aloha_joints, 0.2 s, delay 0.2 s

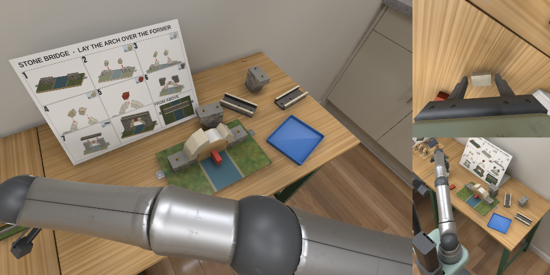R joints -54 67 -4 38 -8 79 111, 507 532 27, 12 -17 -98, 84 55 0, 62. Torso joints 457. Camera 247 386 598, 48 -29 -82, -48 -88 3
[-0.936, 1.167, -0.071, 0.668, -0.138, 1.375, 1.930, 0.57, 0.457]

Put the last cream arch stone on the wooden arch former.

[-0.936, 1.168, -0.072, 0.694, -0.137, 1.348, 1.933, 0.57, 0.457]
